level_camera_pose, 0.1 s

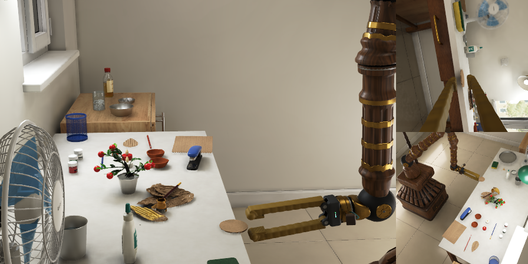R 149 590 1205, -99 14 -8, -14 -99 -1, 36. Camera 598, 0 28 96, 100 0 0
R537648551401514492486401499036

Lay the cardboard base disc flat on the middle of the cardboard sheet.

R534647551
